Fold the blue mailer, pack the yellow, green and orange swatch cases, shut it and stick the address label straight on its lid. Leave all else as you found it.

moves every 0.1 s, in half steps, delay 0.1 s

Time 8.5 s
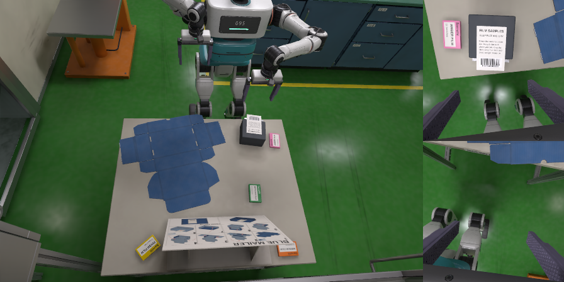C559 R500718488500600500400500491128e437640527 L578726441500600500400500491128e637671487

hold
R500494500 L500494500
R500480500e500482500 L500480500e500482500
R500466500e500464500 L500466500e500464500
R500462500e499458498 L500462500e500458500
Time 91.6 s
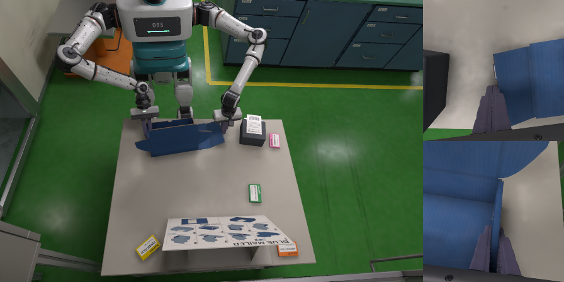C559 R450767397515573433403499478009e378676435 L541766418501600501402501478000e569673481

L449468487
L443482486
L442494487
L451484490e474484480
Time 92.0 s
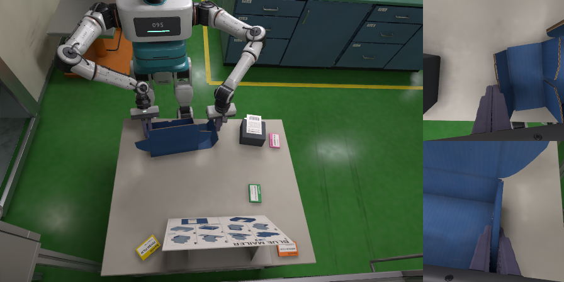C559 R450767397515573433402499478009e378676435 L531758415500600500402500479000e566670478

L457470490
L453464489
L449468487500500500522
L450476488
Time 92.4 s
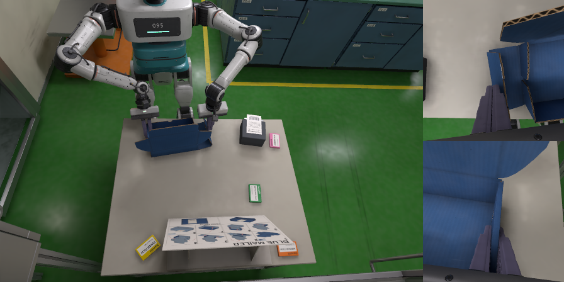C559 R450767397515573433402499478009e377677435 L521753413500600500402500479000e560666474

L456482489501500502540
L460492491501500502540
L461502490498500501540
L460512491498500501540
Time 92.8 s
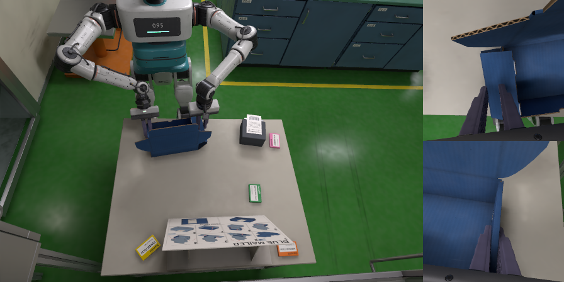C559 R450767397515573433402499478009e377677435 L510748411500600500402500478042e553665469

L461516490500502500523
L477512493
L492506496
hold
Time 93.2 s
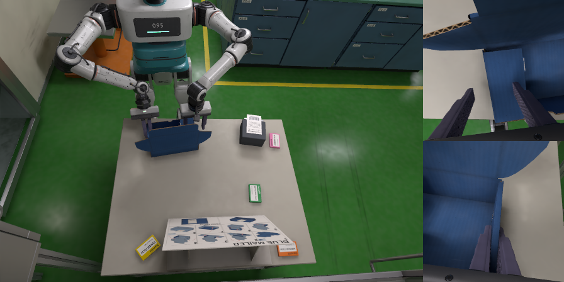C559 R450767397515573433403499478009e377677435 L503750410500600500402500479073e549666467

hold
L499514496492500499500
L498526494481500495490
L496528495474500493500
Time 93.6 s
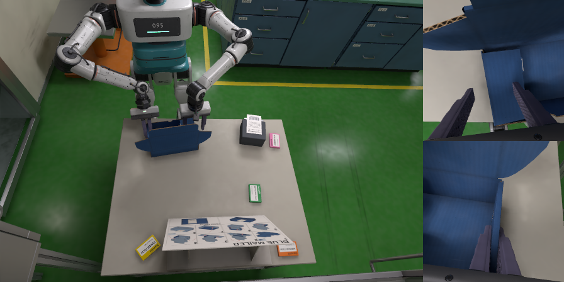C559 R450767397515573433403499478009e377677435 L503753409502600493402500479073e550666468

L495526494469500493481
L494526492464500493500e506484508
L497528492461500492476
L498528494460500491500
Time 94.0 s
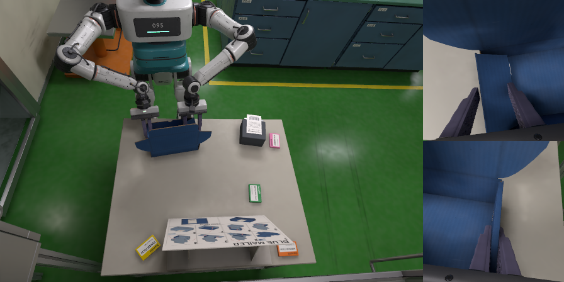C559 R450767397515573433403499478009e377677435 L502758408507594465402500479048e553663470

L503528495459500489494
L505528493457500490500
R498514501 L505524493458500492491
R498506501 L505512496476500496500
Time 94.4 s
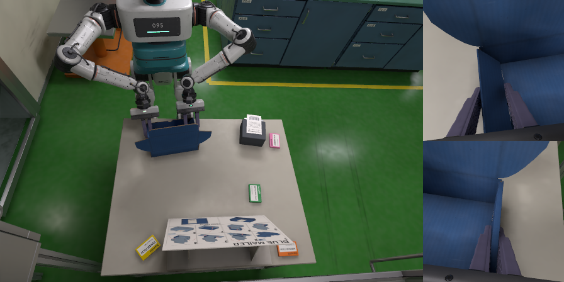C559 R450767397515573433403499478009e377677435 L502764407513577437402500479033e552669468

R498500501500500500523 L506504498493500498487
R498498501 L510498497
L507498499500500500490
L510498500500500500490
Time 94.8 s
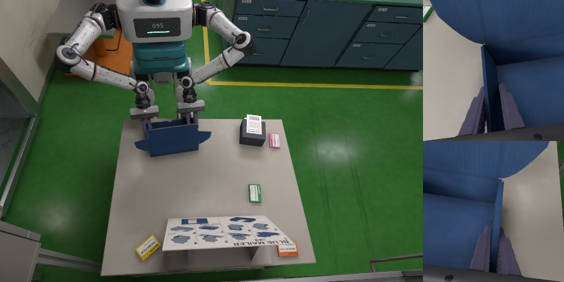C559 R449767397514573433402499478009e377677435 L504764408514575435402500479017e553670468

L508498501500500500492
L506500501500500500492
R500494500503500500500 L502500499500500500495
R499458498515502503500e492450506 L500500500500500500495
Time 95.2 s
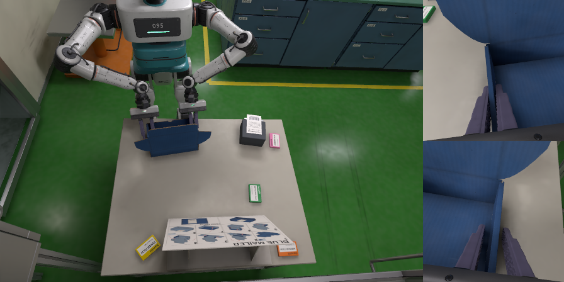C559 R450766397515574434403499478032e377676436 L505764408514575435402500479009e554670469

R498420501528502506500e488412514
R504404505536502507500 L500502500
R513410507541502506497 L500506500
R546436510546500504500 L500508500
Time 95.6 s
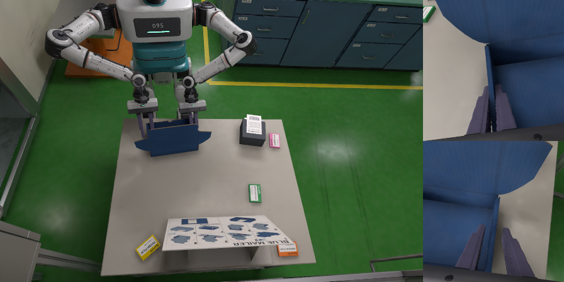C559 R451747397510588454402500479032e375659439 L505764407514574435402500479008e554670469

R579464517551496501500 L498508501500500500509
R598488522548496496493 L500508500
R603500521541496491482
R602506520530498489500e585534492
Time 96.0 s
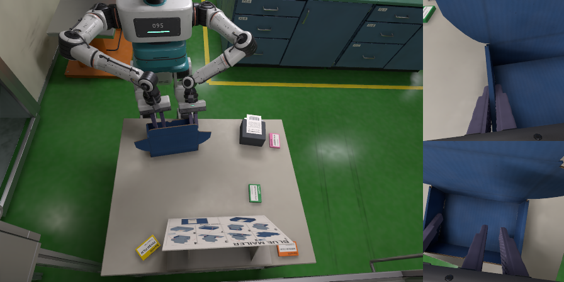C559 R468742401512598485403509478013e388661436 L505764407514575435402500479008e554670469

R600510518520498487489e579534497
R602514514517498486500e579536504
R600518511514500489500
R601522505507500492500
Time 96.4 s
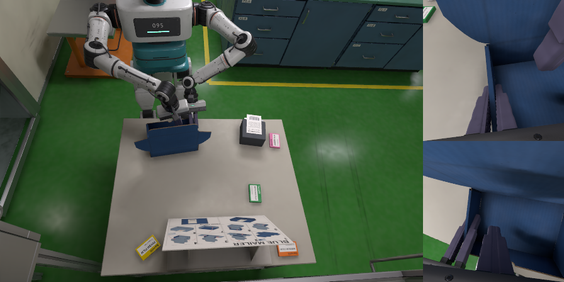C559 R493745405522598504405522480000e412671436 L505764408514574434402500479009e554670469

R593530498502500496500
R555536495
R516534495
R499522493
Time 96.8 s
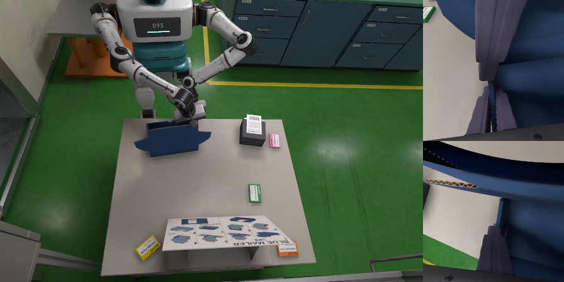C559 R506751406523597506405524480000e427678441 L505764408514574434402500479009e554670469

hold
hold
R495526494 L500514500
R495536494 L500518500
